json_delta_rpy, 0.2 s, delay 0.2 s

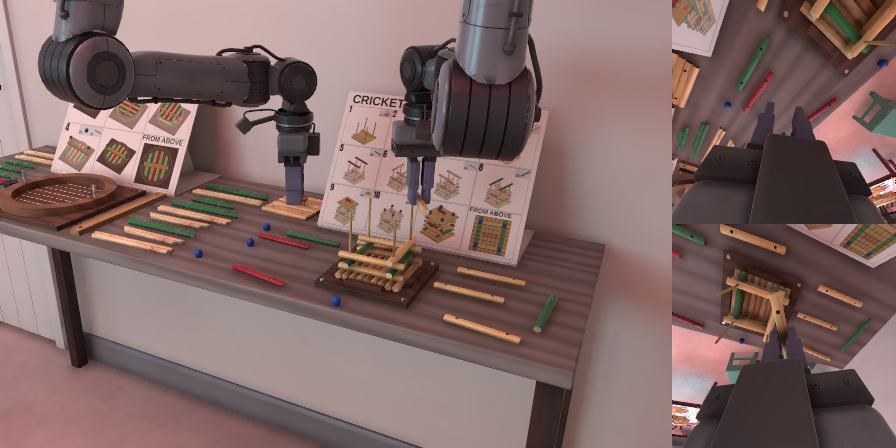R 306 -80 159, 0 0 -100, 51 -86 0, 12. L 292 153 125, 0 -1 -100, -90 -43 1, 28. Base. Camera -629 -400 501, 83 42 -38, 46 -89 1

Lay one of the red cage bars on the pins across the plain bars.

{"right": {"position": {"x": -7.9, "y": 35.5, "z": -0.1}, "rotation": {"roll": 0.2, "pitch": 0.0, "yaw": -10.7}, "grip": 0.00}, "left": {"position": {"x": 15.7, "y": 16.7, "z": -35.0}, "rotation": {"roll": -0.2, "pitch": 0.1, "yaw": -11.4}}}
